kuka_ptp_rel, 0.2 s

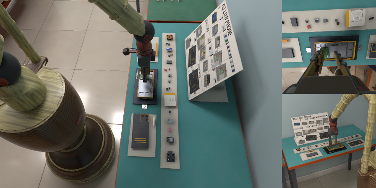R joints -28 14 37 94 0 35 21, 499 250 63, 1 0 -100, 13 -99 0, 38. Torso joints 178. Base. Camera 612 -294 835, -13 49 -86, 98 19 -3

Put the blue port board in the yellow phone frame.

PTP_REL {A1 -2.48, A2 3.59, A3 -2.12, A4 -4.77, A5 -0.02, A6 3.35, A7 2.49}
GRIP(31.4)
